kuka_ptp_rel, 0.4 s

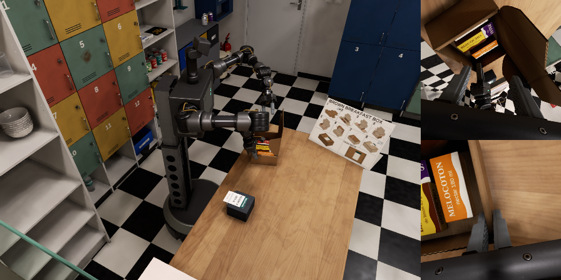R joints 100 6 -121 126 -69 -27 27, 441 -102 62, 35 0 -94, 1 -100 0, 9. L joints 96 58 -105 119 -30 13 27, 490 170 197, 15 -77 -62, 73 -34 60, 59. Torso joints 757. Base. Camera 474 -1444 1305, -18 75 -64, 98 20 -3

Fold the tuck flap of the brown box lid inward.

R: GRIP(0.0)
L: PTP_REL {A1 -9.06, A2 1.38, A3 6.55, A4 -12.38, A5 12.15, A6 20.44, A7 18.57}
L: GRIP(64.8)
